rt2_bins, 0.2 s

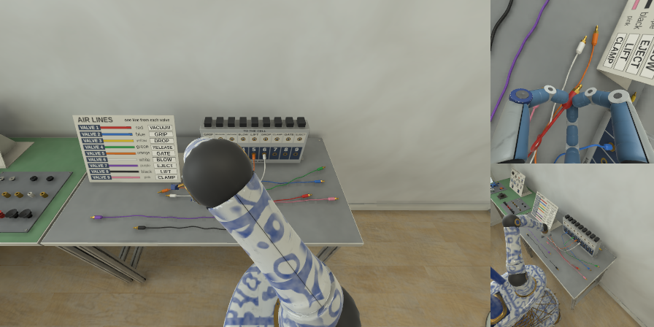R 486 360 929, 27 40 -87, 96 -4 28, 9, tips 0 -15 132, 7 5 128, -12 7 131. Base. Head 0 48. Camera 19 151 1594, 67 0 -74, 0 -100 0

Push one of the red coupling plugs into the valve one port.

0 138 120 132 130 120 90 255 128 128 128 128 128 128 128 128 128 128 128 128 128 128
